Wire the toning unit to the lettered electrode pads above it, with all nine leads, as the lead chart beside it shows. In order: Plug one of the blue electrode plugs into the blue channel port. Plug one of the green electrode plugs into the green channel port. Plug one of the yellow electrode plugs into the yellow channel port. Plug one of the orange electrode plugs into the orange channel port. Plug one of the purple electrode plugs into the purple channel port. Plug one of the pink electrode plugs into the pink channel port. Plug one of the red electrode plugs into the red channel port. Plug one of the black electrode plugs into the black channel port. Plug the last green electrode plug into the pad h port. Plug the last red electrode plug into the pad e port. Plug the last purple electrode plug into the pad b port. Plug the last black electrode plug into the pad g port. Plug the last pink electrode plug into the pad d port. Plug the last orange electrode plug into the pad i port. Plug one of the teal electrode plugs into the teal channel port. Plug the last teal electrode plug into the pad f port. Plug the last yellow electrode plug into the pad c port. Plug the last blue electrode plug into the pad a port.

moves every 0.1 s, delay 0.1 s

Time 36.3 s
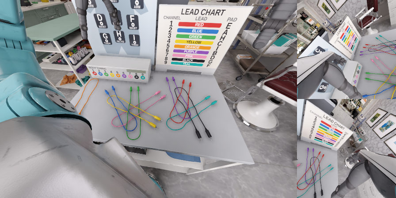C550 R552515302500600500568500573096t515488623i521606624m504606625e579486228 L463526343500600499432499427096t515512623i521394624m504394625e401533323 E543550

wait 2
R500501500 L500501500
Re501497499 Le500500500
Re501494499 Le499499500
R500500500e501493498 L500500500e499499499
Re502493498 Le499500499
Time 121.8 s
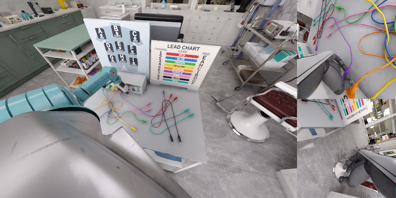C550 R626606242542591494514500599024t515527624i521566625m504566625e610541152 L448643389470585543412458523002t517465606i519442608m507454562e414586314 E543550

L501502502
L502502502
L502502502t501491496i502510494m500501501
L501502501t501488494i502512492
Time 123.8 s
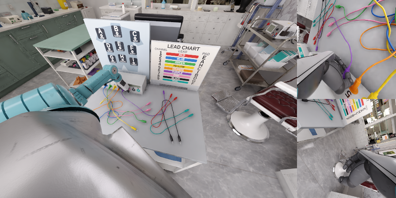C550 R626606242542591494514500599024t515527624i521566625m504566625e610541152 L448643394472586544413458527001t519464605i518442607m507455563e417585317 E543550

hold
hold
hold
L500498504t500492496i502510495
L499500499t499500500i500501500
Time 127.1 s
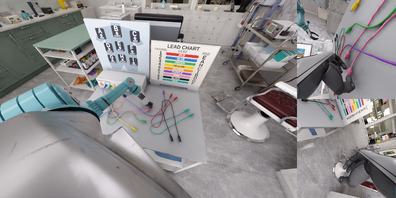C550 R626606242542591494514500599024t515527624i521566625m504566625e610541152 L501651364542585532438500579013t518473606i517433608m506456574e432599311 E543550

L500505500
L499503500
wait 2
Lt500495501i500504501
hold
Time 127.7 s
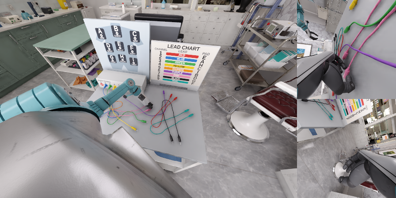C550 R626606242542591494514500599024t515527624i521566625m504566625e610541152 L501652364542585533438500579013t517473606i517434607m506456574e432599311 E543550

Lt500496500
Li501505500
Lt501499500
Lt500499500i500505500
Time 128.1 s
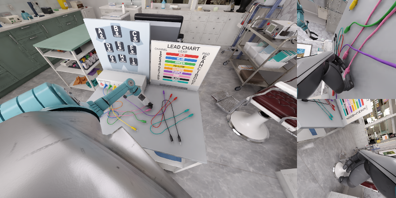C550 R626606242542591494514500599024t515527624i521566625m504566625e610541152 L501652364542585533438500579006t517468606i518437607m506456574e432599311 E543550

Lt500498500i500504501
Lt501497500i500499501
Lt501498499i500502499
Lt502491495i502509495m500500498
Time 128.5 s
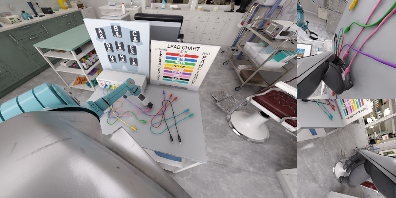C550 R626606242542591494514500599024t515527624i521566625m504566625e610541152 L501652364542585533438500579003t517467606i518441607m507456574e432599311 E543550

Lt502485491i503516491m500500497
Lt502484490i503517490m500500497
Lt502483490i503517490m500500497
Lt502482490m500500497
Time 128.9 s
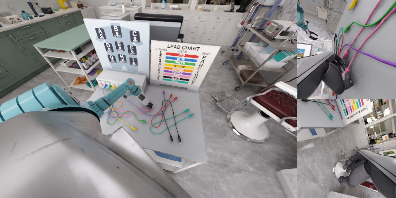C550 R626606242542591494514500599024t515527624i521566625m504566625e610541152 L501651364542585533438500579002t518465605i520441607m507456571e432599311 E543550

Lm500500497
Lm500500497
hold
L497494501501498501500i503518490m500500497
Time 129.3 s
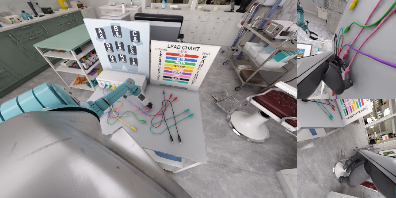C550 R626606242542591494514500599024t515527624i521566625m504566625e610541152 L501652364542585533438500579002t518465606i519441607m507456568e432599311 E543550

L492478502501497502500
L484462505502493504500t502484490i503516490m500500497
L474454508503487508500t502488493i502512492m500500497e471486498
L465457511504483511500t502489494i502512493m500499498e470484497
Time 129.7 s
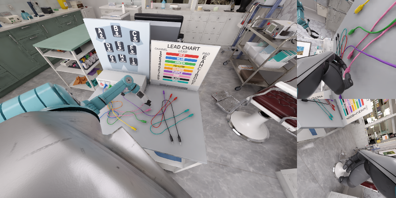C550 R626606242542591494514500599024t515527624i521566625m504566625e610541152 L497643365537586537434497575001t518465606i519442608m507456564e426597311 E543550

L457465515504481512500t501487493i501513492
L452479519503480513500t502486492i499514490
L450497522502479514500t503484491i499516489
L453514524501479514500i500517488
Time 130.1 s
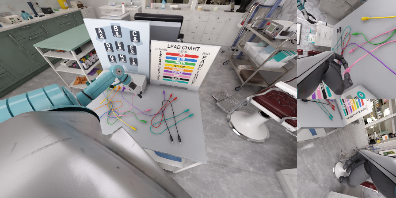C550 R626606242542591494514500599024t515527624i521566625m504566625e610541152 L479628372509587548418479554001t516464605i522442608m507455562e414589310 E543550

L459527524500480513500t504483490
L469532522500482512500i504517489
L480530520500486510500
L490522514500491506500
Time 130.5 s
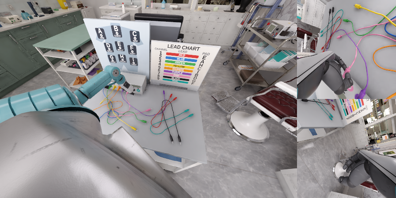C550 R626606242542591494514500599024t515527624i521566625m504566625e610541152 L460637382478586546412463528001t518465605i519442607m507455562e412587310 E543550

L497511506
Lt502485492i504515490
Lt501489494i502512492m500499499
Lt501493497i502508495
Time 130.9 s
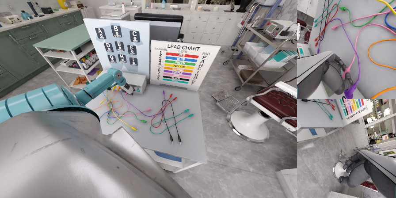C550 R626606242542591494514500599024t515527624i521566625m504566625e610541152 L456643386470585544412458521001t518465606i518442607m507455562e415588312 E543550

Lt501494497
hold
Lt502493497m500501501
L501500500
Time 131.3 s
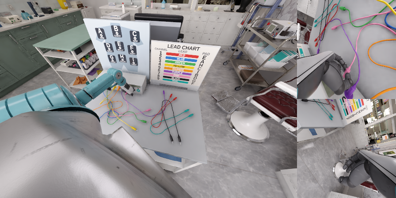C550 R626606242542591494514500599024t515527624i521566625m504566625e610541152 L456643385470585544412458521002t518466606i520442607m507454562e415588312 E543550

hold
hold
hold
L501499502
